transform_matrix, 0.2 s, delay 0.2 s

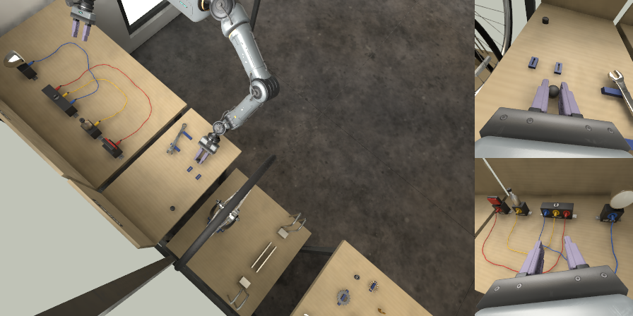R 424 -325 210, 77 28 -58, 34 -94 0, 42. L 451 478 21, 82 5 -57, 6 -100 0, 23. Base. Camera 730 768 1458, -28 -10 -95, -65 75 11
right matrix: 0.542 0.339 0.769 0.424 0.197 -0.941 0.275 -0.325 0.817 0.003 -0.576 0.210; gripper: 0.042
left matrix: 0.570 0.057 0.820 0.451 0.030 -0.998 0.048 0.478 0.821 -0.003 -0.570 0.021; gripper: 0.023
base: 0.000 0.000 0.000

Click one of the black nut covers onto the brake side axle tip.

left matrix: 0.571 0.023 0.821 0.462 0.010 -1.000 0.021 0.468 0.821 -0.003 -0.571 0.071; gripper: 0.000
